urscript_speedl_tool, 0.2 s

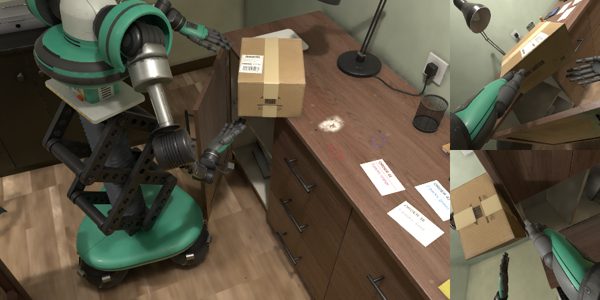R -29 965 1113, -4 -75 66, 63 49 60, 30, tips 55 104 74, 27 144 97, 4 153 102, -18 145 97, -40 123 85. L -102 859 1326, 16 99 3, -99 16 5, 30, tips 56 -104 74, 27 -143 97, 4 -153 102, -18 -144 98, -40 -123 85. Camera 1764, -2 71 70, 100 3 0

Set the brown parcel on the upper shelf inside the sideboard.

speedl(in_tool([0.061, 0.031, 0.037, 0.09, 0.45, 0.17]), a=5) # right
rq_move(175) # right
set_thumb([0.000, 0.000, 0.000]) # right
set_index([0.000, 0.000, 0.000]) # right
set_middle([0.000, 0.000, 0.000]) # right
set_ring([0.000, 0.000, 0.000]) # right
set_little([0.000, 0.000, 0.000]) # right
speedl(in_tool([-0.022, -0.194, -0.104, -0.03, 0.16, 0.15]), a=5) # left
rq_move(176) # left
set_thumb([0.000, 0.000, 0.000]) # left
set_index([0.000, 0.000, 0.000]) # left
set_middle([0.000, 0.000, 0.000]) # left
set_ring([0.000, 0.000, 0.000]) # left
set_little([0.000, 0.000, 0.000]) # left
